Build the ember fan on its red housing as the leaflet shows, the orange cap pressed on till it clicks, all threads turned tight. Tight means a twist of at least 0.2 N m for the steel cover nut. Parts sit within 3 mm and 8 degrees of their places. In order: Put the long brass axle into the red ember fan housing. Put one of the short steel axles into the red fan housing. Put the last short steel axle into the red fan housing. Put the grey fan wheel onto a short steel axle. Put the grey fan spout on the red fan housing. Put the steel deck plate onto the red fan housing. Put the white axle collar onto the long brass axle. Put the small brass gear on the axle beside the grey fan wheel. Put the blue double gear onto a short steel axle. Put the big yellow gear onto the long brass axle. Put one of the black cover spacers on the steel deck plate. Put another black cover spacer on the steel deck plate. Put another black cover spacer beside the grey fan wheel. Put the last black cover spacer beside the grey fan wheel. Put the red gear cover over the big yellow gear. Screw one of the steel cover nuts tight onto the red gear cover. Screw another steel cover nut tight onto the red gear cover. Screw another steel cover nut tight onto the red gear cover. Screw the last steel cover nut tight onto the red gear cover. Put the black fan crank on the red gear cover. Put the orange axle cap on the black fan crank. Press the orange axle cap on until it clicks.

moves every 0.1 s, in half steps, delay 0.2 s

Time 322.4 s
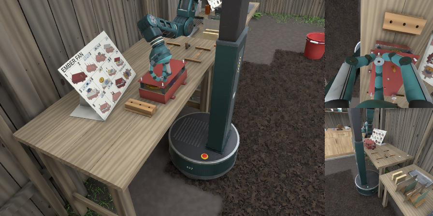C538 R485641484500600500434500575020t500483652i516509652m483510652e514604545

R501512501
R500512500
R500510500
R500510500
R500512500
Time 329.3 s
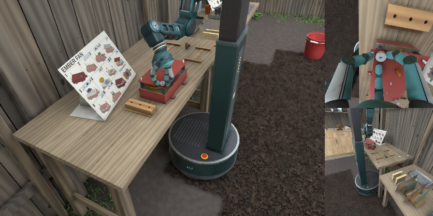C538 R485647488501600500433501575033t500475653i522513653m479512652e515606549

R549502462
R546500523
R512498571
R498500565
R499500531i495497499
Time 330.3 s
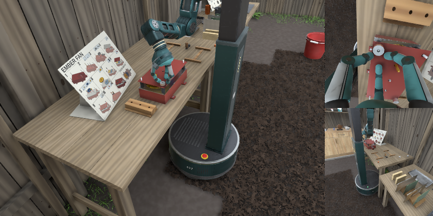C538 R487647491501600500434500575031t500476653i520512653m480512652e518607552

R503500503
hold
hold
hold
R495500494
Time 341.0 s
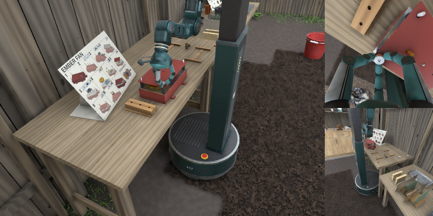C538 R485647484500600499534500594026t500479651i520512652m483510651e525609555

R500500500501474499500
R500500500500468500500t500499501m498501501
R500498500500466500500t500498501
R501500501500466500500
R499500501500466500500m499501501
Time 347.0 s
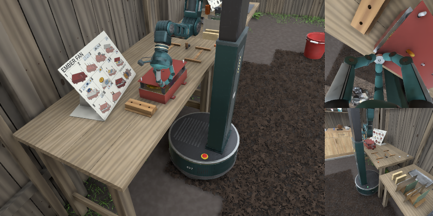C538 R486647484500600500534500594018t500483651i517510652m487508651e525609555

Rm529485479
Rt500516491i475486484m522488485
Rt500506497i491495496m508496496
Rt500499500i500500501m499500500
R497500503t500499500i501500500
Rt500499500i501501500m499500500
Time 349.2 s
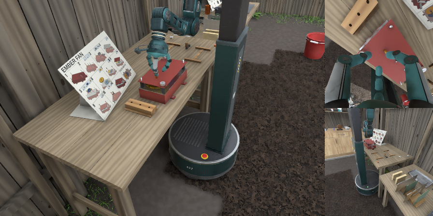C538 R478635499490599514515488598041t500471652i525514653m475514652e522608554

R468500571522470509500
R469502572521468508500
R469508575520466506500
R469512578520466506500
R469518581518468505500
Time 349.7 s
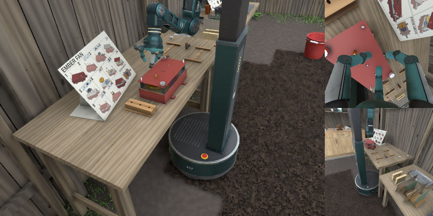C538 R469635518476593526488470595041t500471652i525514653m475514652e523609560

R472522584517466503500
R476528588517466503500
R477534593517464503500
R481538597515464502500
R482540598513464502500
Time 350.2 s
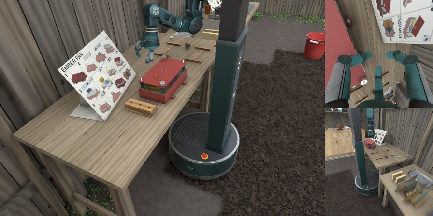C538 R461641541464588531462456581041t500471652i525514653m475514652e529610567

R484540597513464502500
R484538594513464502500
R485534590513462502500
R486530587513462502500
R484524586513464499500
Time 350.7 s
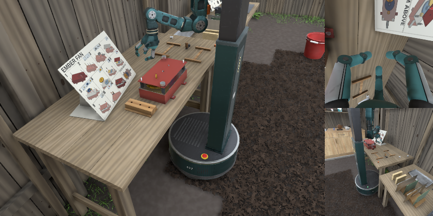C538 R457651566453584526439448559041t500471652i525514653m475514652e537610570

R483520584513464499500
R483516584511462498500
R486514582512462495500
R489508582512464495500
R494506582512464495500
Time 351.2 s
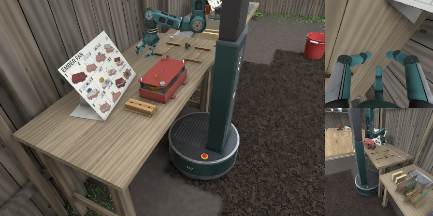C538 R453657589446583516423444530041t500471652i525514653m475514652e532610570

R497504582509464495500
R500502579509462492500
R503500579507462490500
R507498581507464490500
R510496581507464490500
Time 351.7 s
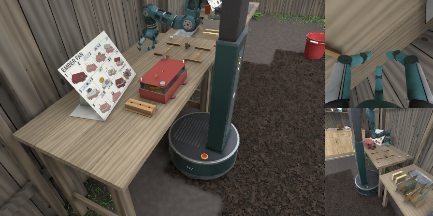C538 R452659610448585504415448498041t500471652i525514653m475514652e523609576

R513492578509464489500
R513490575509464489500
R513488575509464489500
R513488575509464489500
R514486574509464489500
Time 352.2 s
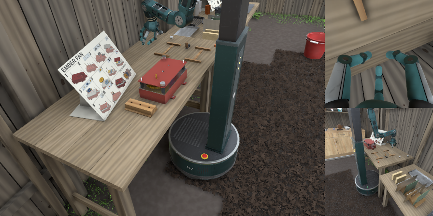C538 R455657631456590494417457466041t500471652i525514653m475514652e515606587

R516484573509464489500
R514484571509466489500
R515482568510466490500
R515480568510464490500
R515480568510464488500
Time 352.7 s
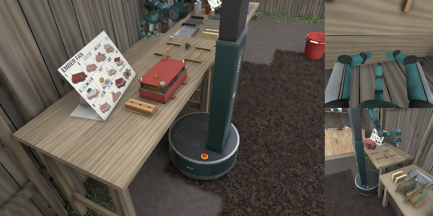C538 R460653650468594488429468438041t500471652i525514653m475514652e509601599

R513482564510468488500
R508490541507480493500
hold
hold
R500498497
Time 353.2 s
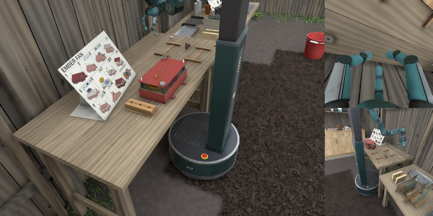C538 R463650665479597487445478419041t500471652i525514653m475514652e506597606

R501498504500498500500
R506492527503486494500
R512484554507472490500
R515480568509466489500
R515480568510464490500
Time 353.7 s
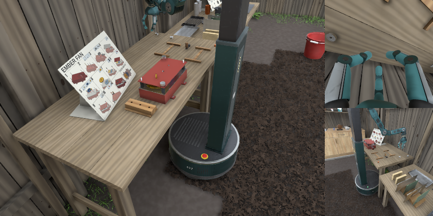C538 R464648669482598488451481415041t500471652i525514653m475514652e505595609

R515480568510464490500
R515480568510464490500
R515480568512466492500
R515484566512466492500
R513486559510472493500
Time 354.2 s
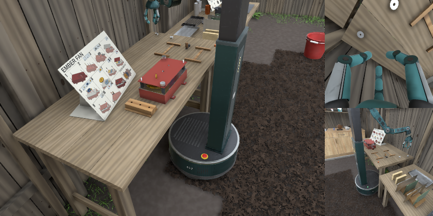C538 R468643687495600493480492402041t500471652i525514653m475514652e503587620

R511488550510476496500
R509492533507482499500
R506496521504490499500
R503498509501496499500
R500498503
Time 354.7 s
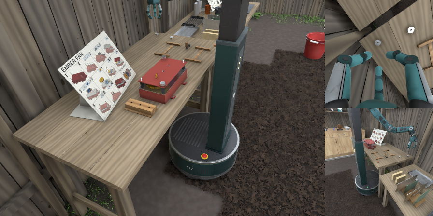C538 R472640700500600499502499400041t500471652i525514653m475514652e504582625

hold
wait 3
R501502499
hold
hold
hold
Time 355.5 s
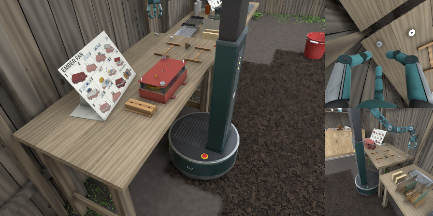C538 R472640701501600500503500400041t500471652i525514653m475514652e504582626

R500504500
R500516500e501516499
R500532500e501534499
R500546500e501546499
R499554501e500546500
R499554501e500546500
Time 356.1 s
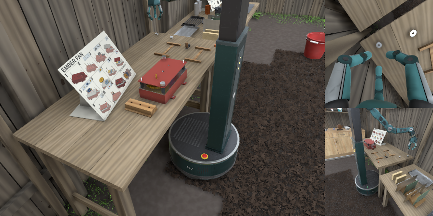C538 R472645701501600500503500400041t500471652i525514653m475514652e504588625

R500548500e501546499
R500542500e501546499
R500542500e501546499
R500536500e501546499
R500524500e501538499
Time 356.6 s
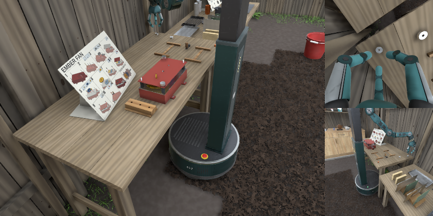C538 R472659701501600500503500400041t500471652i525514653m475514652e503600626

Re501516499
hold
hold
hold
hold
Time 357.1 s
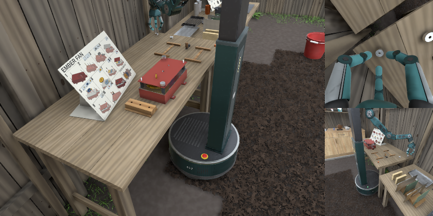C538 R472663701501600500503500400041t500471652i525514653m475514652e503604626

R501510499
R500522497
R500536497501500501500
R501542499
R501538499
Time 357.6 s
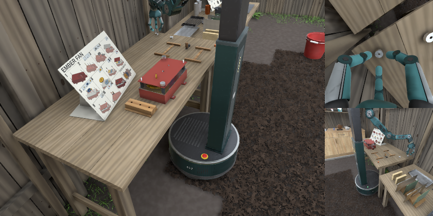C538 R472666701501600500503500400041t500471652i525514653m475514652e504605625

R500526500
R500514500
hold
hold
R500500500
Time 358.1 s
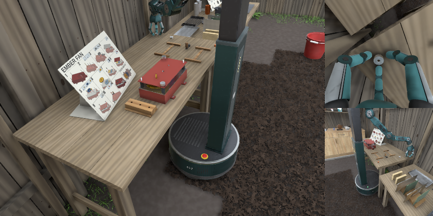C538 R472673701500600500503500400041t500471652i525514653m475514652e504605626

hold
Rt500502500i497498500m502499500
Rt500504500i495497500m504498500
hold
Rt500504500i495497500m504498500
Rt500504500i495497500m504498500
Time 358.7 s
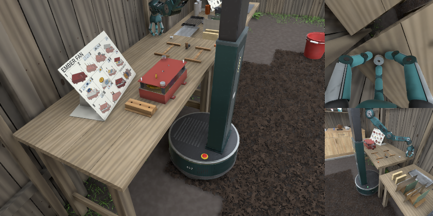C538 R472673701500600501503501400034t500475652i521512653m478513652e504605626

Rt500504500i495497500m504498500
Rt500504500i495497500m504498500
Rt500504500i495497499m504498500
Rt500504500i499499499m504498500
Rt500502499i496498498m503498498
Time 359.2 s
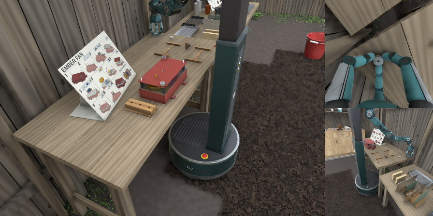C538 R472673701500600501503501400022t500480652i515509653m482510653e504605626

Rt500505498i492495496m507496496
Rt500505497i491495495m508496495
Ri492495496m507496496
Rm507496497
hold
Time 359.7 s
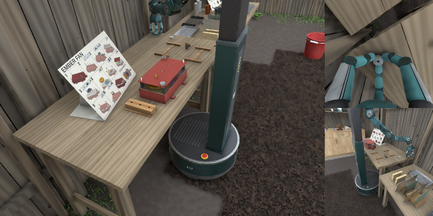C538 R472673701500600500503500400020t500481652i514508652m483510652e504605626

hold
R500490500
R500480500
R500476500
R500478500
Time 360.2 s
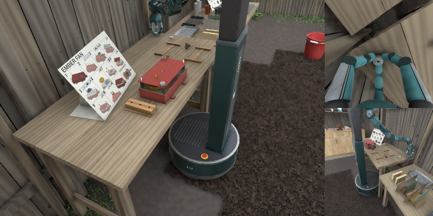C538 R472671701500600501503501400020t500481652i514508652m483510652e504605625

R500486500
hold
hold
R500498500
R500490500e501492501
R500478500e501478501
